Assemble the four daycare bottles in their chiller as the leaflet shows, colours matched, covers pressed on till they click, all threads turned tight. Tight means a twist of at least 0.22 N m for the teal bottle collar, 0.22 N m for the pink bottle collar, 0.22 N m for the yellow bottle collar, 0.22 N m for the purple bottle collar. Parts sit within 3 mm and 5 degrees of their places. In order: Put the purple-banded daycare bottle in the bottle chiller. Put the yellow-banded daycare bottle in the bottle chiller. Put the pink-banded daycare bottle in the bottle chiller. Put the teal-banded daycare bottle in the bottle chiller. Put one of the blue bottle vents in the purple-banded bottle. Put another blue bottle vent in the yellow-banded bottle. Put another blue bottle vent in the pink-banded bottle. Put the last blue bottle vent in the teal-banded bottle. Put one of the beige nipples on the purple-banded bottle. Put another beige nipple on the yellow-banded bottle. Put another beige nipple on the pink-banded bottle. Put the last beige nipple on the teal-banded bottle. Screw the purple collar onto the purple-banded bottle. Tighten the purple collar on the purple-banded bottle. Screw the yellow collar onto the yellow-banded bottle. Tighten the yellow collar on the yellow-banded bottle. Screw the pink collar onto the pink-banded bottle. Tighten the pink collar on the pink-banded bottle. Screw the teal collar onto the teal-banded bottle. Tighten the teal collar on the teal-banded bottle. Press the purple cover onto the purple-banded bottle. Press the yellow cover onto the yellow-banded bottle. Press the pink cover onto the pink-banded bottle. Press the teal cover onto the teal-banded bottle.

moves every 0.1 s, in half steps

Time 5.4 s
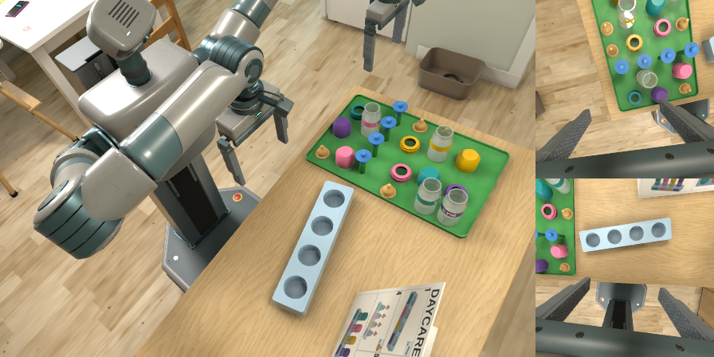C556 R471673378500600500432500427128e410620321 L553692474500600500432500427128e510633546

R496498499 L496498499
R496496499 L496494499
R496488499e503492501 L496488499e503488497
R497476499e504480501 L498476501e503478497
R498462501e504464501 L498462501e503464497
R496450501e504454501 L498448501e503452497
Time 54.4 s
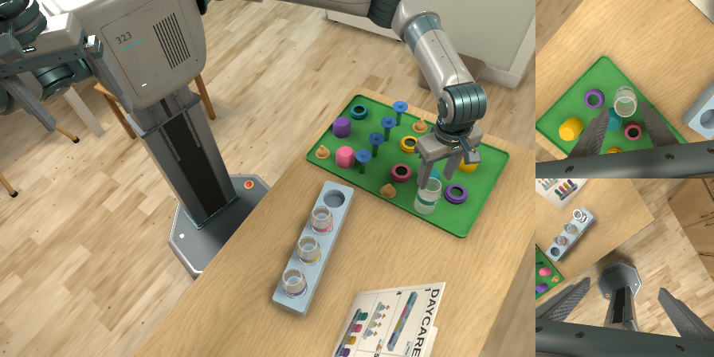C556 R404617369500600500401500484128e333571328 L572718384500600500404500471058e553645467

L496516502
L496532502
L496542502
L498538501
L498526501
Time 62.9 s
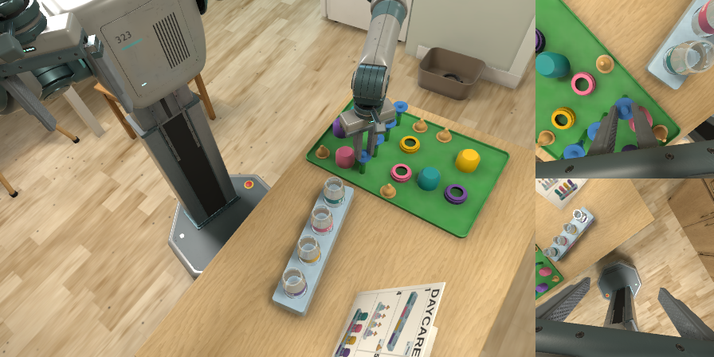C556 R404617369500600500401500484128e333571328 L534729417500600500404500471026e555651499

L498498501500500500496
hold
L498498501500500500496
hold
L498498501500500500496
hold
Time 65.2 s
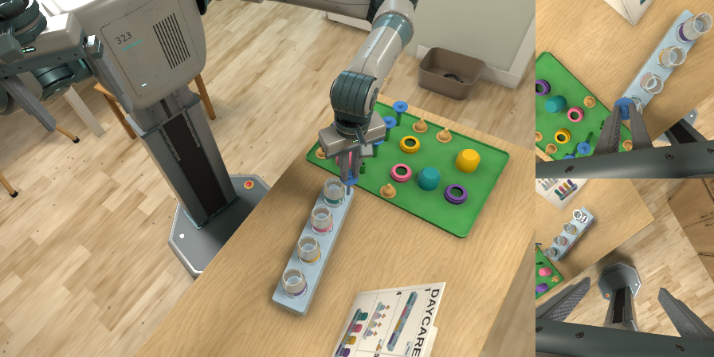C556 R404617369500600500401500484128e333571328 L518699378500600501404500471016e551641458

L423486375e441492366
L420486377e434490370
L414486380e429484374
L412486384
L408486386
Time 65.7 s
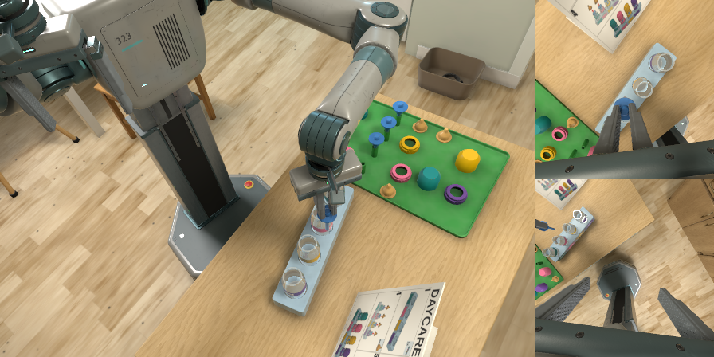C556 R404618368500600500401500484128e333571328 L502697354500600501404500471016e539639432

L406486389
L403486393
L404490399
L420500416
L439512435
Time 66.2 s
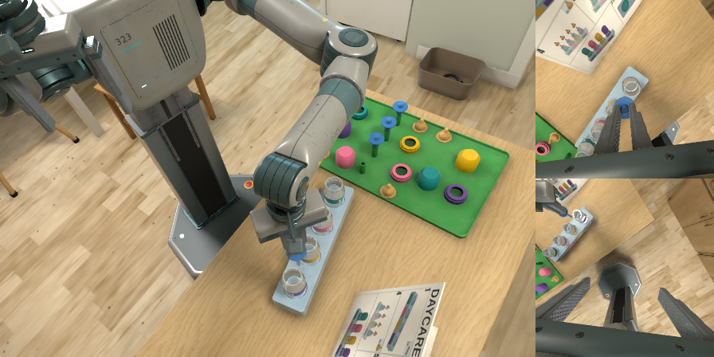C556 R404618368500600500401500484128e333571328 L484695333500600501404501471016e520637411

L464514462
hold
hold
hold
hold
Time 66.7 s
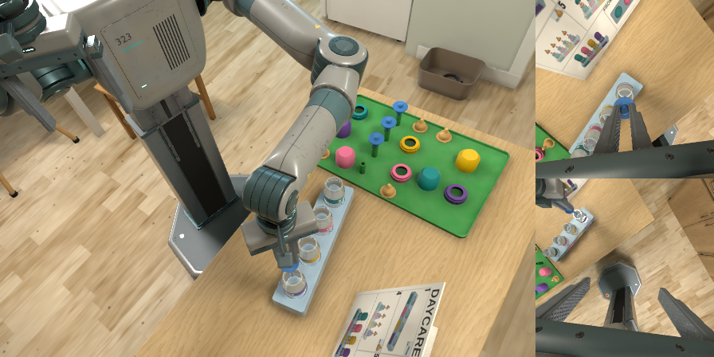C556 R404617369500600500401500484128e333571328 L481697329500600500404500471016e515638407

hold
hold
hold
L501498506
hold
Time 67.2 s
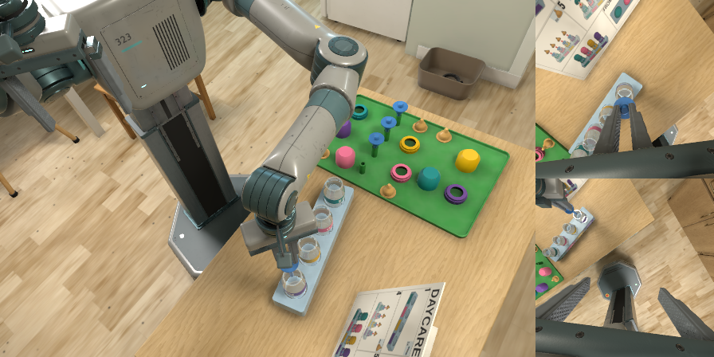C556 R404618368500600500401500484128e333571328 L481697329500600500404500471016e515638407

hold
hold
hold
L501522502
L501548502e494526501
L499580503e492540502
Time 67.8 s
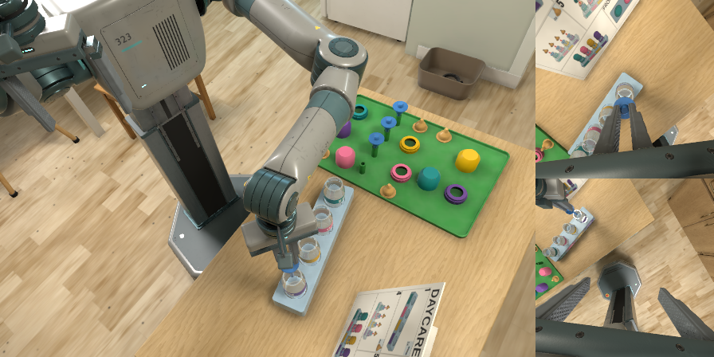C556 R404618368500600500401500484128e333571328 L481700329500600500404500471016e515639407

L499594503
L499592503
L501574502
L499556503
L499540503
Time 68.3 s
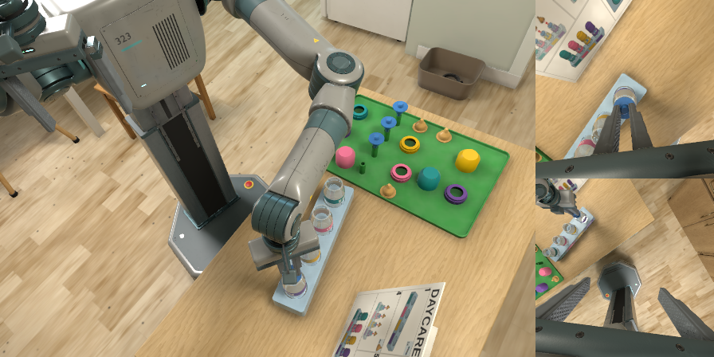C556 R404618368500600500401500484128e333571328 L481716329500600501404500471016e513647408

L499526503
hold
hold
hold
hold
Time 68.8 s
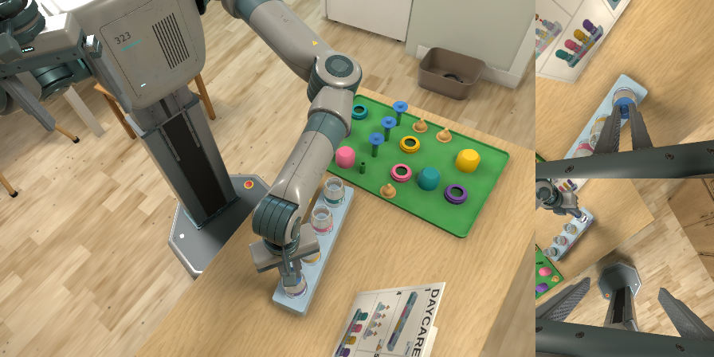C556 R404617369500600500401500484128e333571328 L481719329500600500404500471016e513649408

L500502504
L500498504500500500518
hold
hold
L500494504
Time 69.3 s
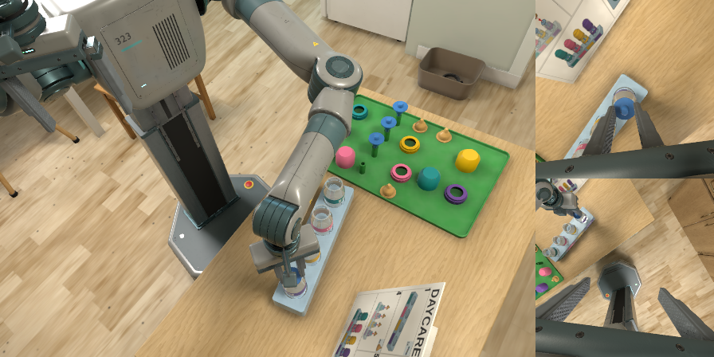C556 R404618368500600500401500484128e333571328 L481719329500600500404500471034e513649408

L501490506
L502472508
L507452514
L526446541
L546456575e573482557
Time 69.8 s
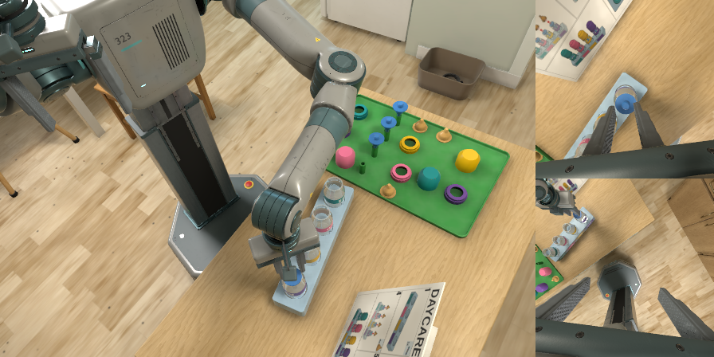C556 R404618368500600500401500484128e333571328 L482713331500600500404500471034e515647410

L568476607e593496582
L578492622e601502601
L581504629
L580510630
L580514630
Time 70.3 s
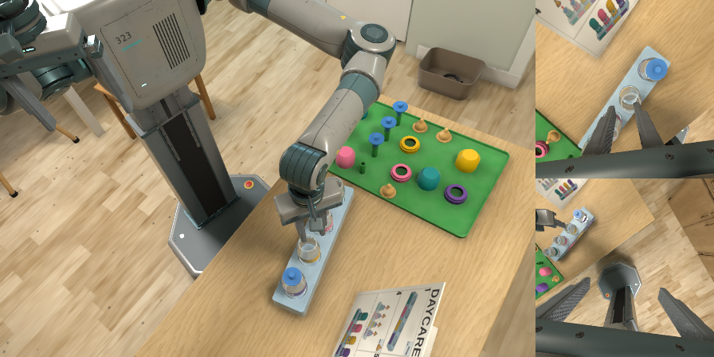C556 R404617369500600500401500484128e333571328 L496711352501600499404500471034e534647429

L579514628
L580512630
L580512630e564502631
L580512630e558496632
L581512629
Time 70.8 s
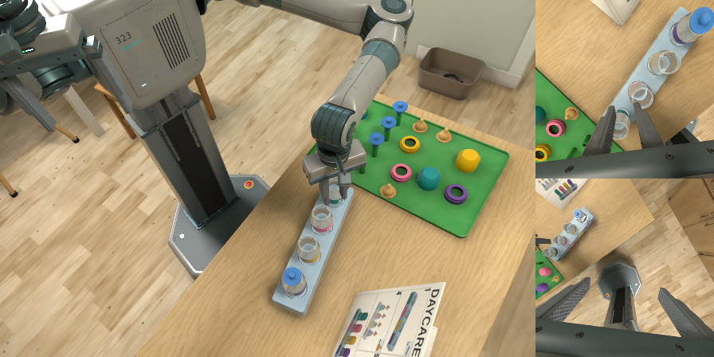C556 R404618369500600500401500484128e333571328 L511714377500600499404500471034e548648454

L580512630
L579512628
L579512628
L579512628
L579510628
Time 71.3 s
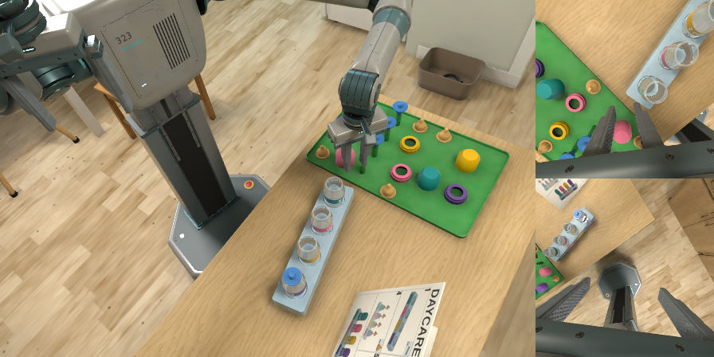C556 R404617369500600500401500484128e333571328 L527717402500600500404500471034e555647482

L578510626e507478643
L578512626e500474638
L575514621
L563520602
L547526577
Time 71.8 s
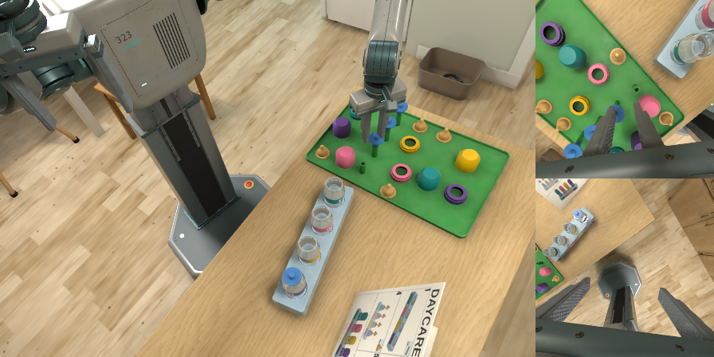C556 R404617369500600500401500484128e333571328 L542720425500600500404500471034e555643509

L527522547
hold
hold
L499500503
hold
